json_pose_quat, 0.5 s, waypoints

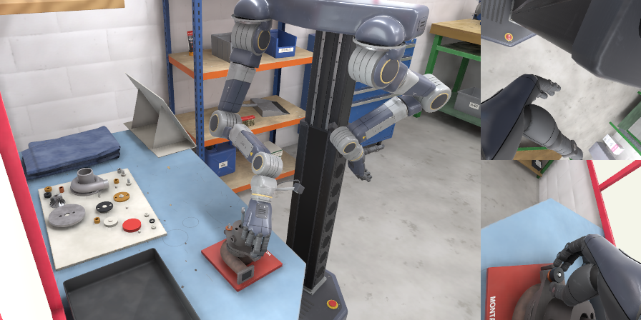R 403 109 99, 13 -15 -98, 74 67 0, 25, tips 14 27 124, 24 66 125, 6 67 125, -10 40 63, -21 39 57. L -148 186 191, -91 39 -14, -2 29 96, 96, tips 15 12 123, 21 -106 124, 4 -106 125, -13 -107 122, -28 -104 102. Base. Camera 1070 609 869, -66 -56 -50, -66 75 3
{"right": {"position": [0.403, 0.109, 0.099], "rotation": [0.091, 0.406, 0.909, -0.040], "gripper": 0.025, "thumb": [0.014, 0.027, 0.124], "index": [0.024, 0.066, 0.125], "middle": [0.006, 0.067, 0.125], "ring": [-0.010, 0.040, 0.063], "little": [-0.021, 0.039, 0.057]}, "left": {"position": [-0.148, 0.186, 0.191], "rotation": [0.429, 0.331, -0.678, -0.497], "gripper": 0.096, "thumb": [0.015, 0.012, 0.123], "index": [0.021, -0.106, 0.124], "middle": [0.004, -0.106, 0.125], "ring": [-0.013, -0.107, 0.122], "little": [-0.028, -0.104, 0.102]}, "base": [0.000, 0.000, 0.000]}

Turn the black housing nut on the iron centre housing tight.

{"right": {"position": [0.404, 0.109, 0.098], "rotation": [0.074, 0.649, 0.754, -0.066], "gripper": 0.001, "thumb": [0.019, 0.061, 0.111], "index": [0.022, 0.049, 0.120], "middle": [0.005, 0.050, 0.119], "ring": [-0.010, 0.040, 0.064]}, "left": {"position": [-0.148, 0.185, 0.191]}}
